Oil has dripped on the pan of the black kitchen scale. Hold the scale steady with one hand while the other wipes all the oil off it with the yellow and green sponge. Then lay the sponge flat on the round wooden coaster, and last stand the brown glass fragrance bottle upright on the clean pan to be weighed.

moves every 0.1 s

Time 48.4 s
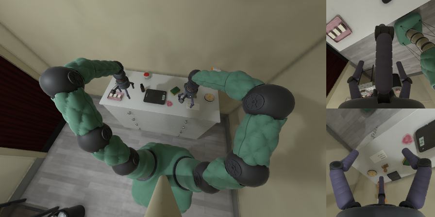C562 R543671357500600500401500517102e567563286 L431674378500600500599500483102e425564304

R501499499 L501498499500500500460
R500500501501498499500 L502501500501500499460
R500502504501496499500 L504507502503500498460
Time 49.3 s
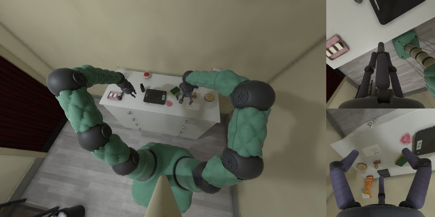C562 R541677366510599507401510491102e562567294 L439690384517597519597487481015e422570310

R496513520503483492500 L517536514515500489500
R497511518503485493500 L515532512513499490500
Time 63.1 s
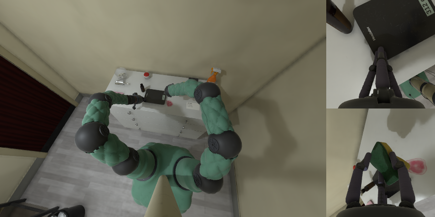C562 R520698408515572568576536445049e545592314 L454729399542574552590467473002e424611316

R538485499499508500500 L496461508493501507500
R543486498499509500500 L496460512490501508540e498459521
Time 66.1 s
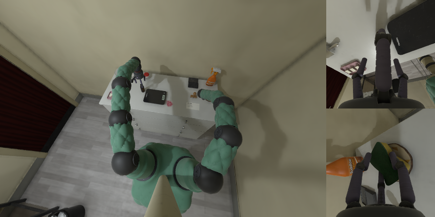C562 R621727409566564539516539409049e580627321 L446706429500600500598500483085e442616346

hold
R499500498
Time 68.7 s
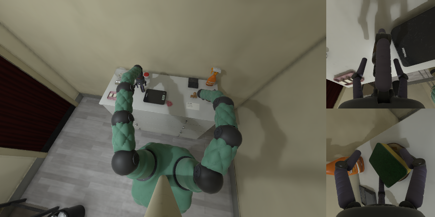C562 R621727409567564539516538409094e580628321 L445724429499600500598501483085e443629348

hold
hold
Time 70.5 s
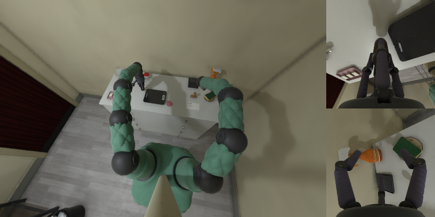C562 R612695413567564539516538409094e575604318 L446715429499600501599501483036e443621346

hold
hold
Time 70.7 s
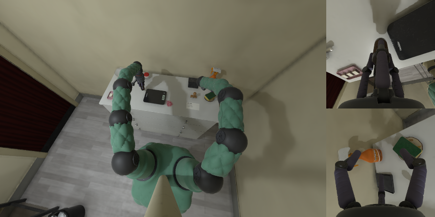C562 R611695413567564539516538409094e575604318 L446714428499600501599501483036e443620346

hold
hold
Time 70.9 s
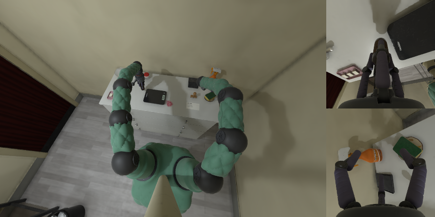C562 R611695413567564539516538409094e575604318 L446714428499600501599501483036e443620346

L506497494
L513497489
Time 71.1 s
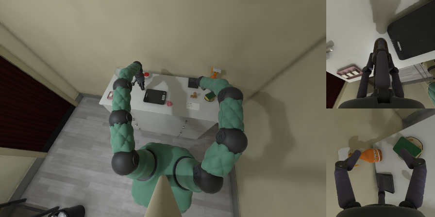C562 R611695413567564539516538409094e575604318 L446714428499600501599501483036e443620346

L527498481
L539498473
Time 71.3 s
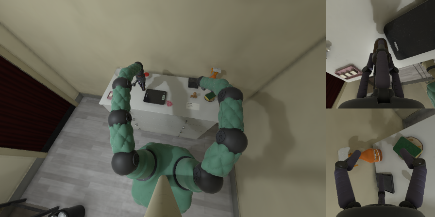C562 R612695413567564539516538409094e575604318 L450714426499600501599501483036e443616345

L548498467
L550499465
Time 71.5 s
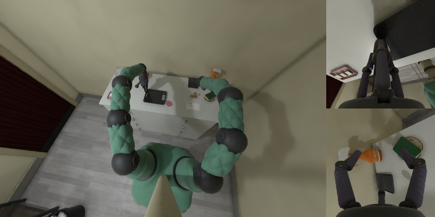C562 R612695413567564539516538409094e575604318 L458714421499600501599501483036e445611344

L548502467499500499500
L542505471
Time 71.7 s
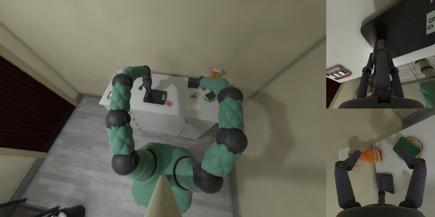C562 R611695413567564539516538409094e575604318 L466715416499600501599501483036e448607342

L530509479
L519511486
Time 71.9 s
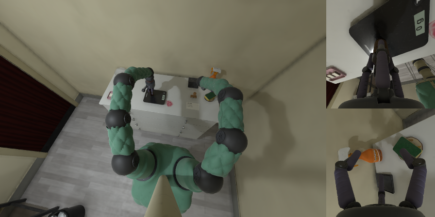C562 R611695413567564539516538409094e575604318 L471716413500600500599500483036e450606342

L509510492
L504508496
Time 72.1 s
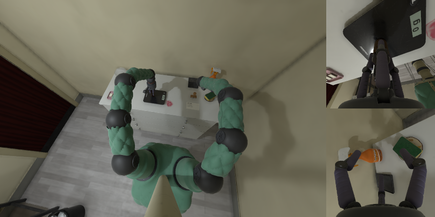C562 R611695413567564539516538409094e575604318 L474719410500600500599500483036e451606342

L501504498
hold
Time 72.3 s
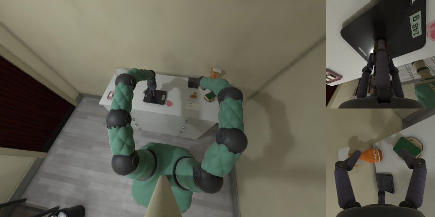C562 R611695413567564539516538409094e575604318 L474720410500600500599500483036e451607342

hold
L499501499500500500540
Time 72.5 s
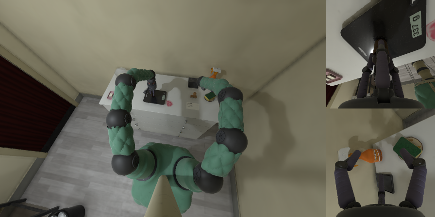C562 R611695413567564539516538409094e575604318 L474720410500600500599500483036e451607342

L499501499500500500540
L500500498500500500540
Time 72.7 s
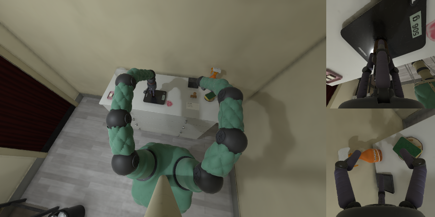C562 R611695413567564539516538409094e575604318 L474720411500600500599500483036e451607342

L500500498501500500540
L500499498501500500535
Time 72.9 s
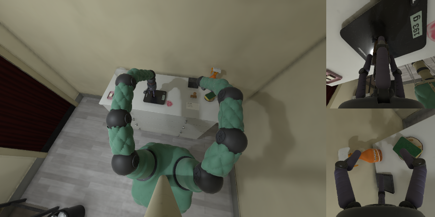C562 R611695413567564539516538409094e575604318 L474720410500600500599500483062e451607342

hold
hold
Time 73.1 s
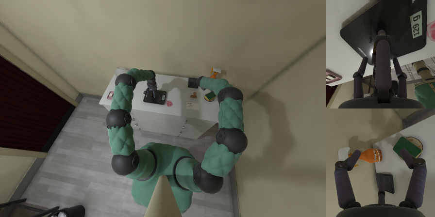C562 R611695413567564539516538409094e575604318 L474720410500600500599500483080e451607342

hold
L500494500
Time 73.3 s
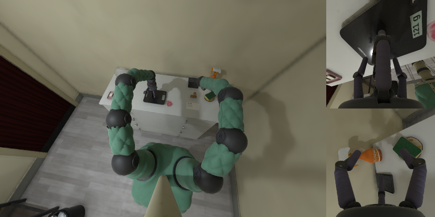C562 R611695413567564539516538409094e575604318 L474720410500600500599500483080e451607342

L500486499
L500473499
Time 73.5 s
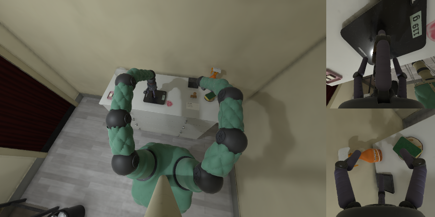C562 R611695413567564539516538409094e575604318 L474719410500600501599500483080e451606342

L500459499
L500449498
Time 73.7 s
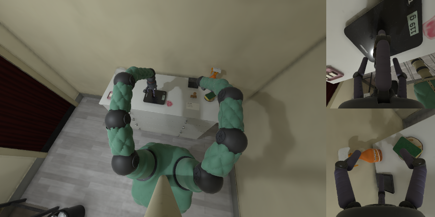C562 R611695413567564539516538409094e575604318 L474715410500600501599500483080e451603340

L500443496
L499440492
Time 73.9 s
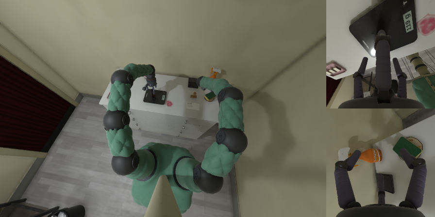C562 R611695413567564539516538409094e575604318 L474707410500600501599500483080e450597338

L499438487
L498444486
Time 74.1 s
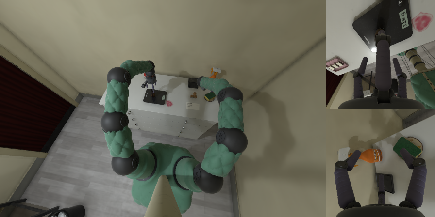C562 R611695413567564539516538409094e575604318 L474697409500600501599500483080e450590334

L498455486
L499471490
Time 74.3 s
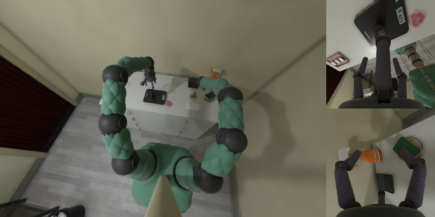C562 R611695413567564539516538409094e575604318 L474686406500600501599500483080e449585331

hold
L500494497
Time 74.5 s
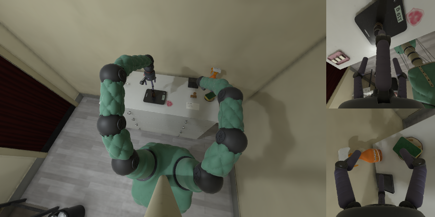C562 R611695413567564539516538409094e575604318 L474683406500600501599500483080e448583330

L500497498
hold
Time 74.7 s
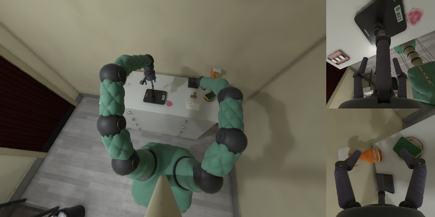C562 R611695413567564539516538409094e575604318 L474683405500600501599500483080e448583330

hold
hold
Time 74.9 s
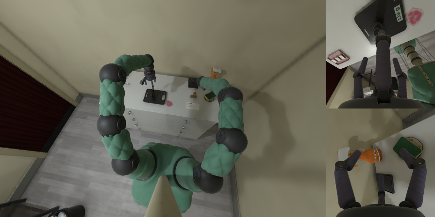C562 R611695413567564539516538409094e575604318 L474683405500600501599500483080e448583330

hold
hold
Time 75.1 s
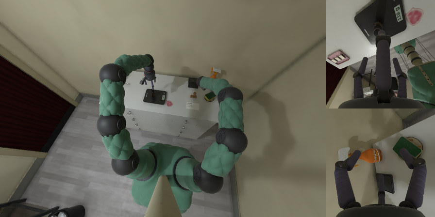C562 R611695413567564539516538409094e575604318 L474683405500600501599500483080e448583330

hold
hold
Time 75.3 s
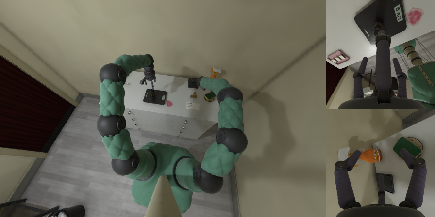C562 R611695413567564539516538409094e575604318 L474683405500600501599500483080e448583330

hold
hold
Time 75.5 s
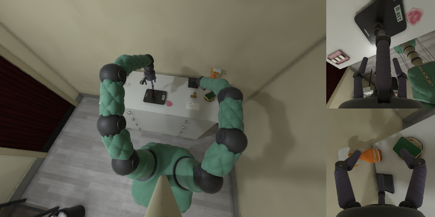C562 R611695413567564539516538409094e575604318 L474683405500600501599500483080e448583330

hold
hold
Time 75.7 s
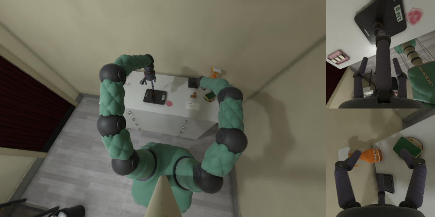C562 R611695413567564539516538409094e575604318 L474683405500600501599500483080e448583330

hold
hold
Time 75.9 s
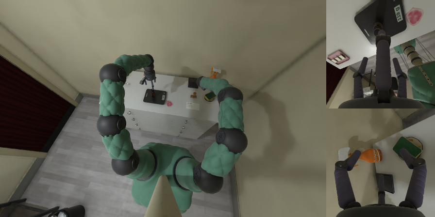C562 R611695413567564539516538409094e575604318 L474683405500600501599500483080e448583330

hold
hold
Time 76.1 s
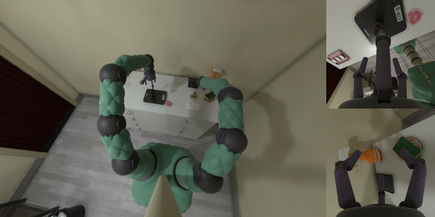C562 R611695413567564539516538409094e575604318 L474683405500600501599500483080e448583330

done
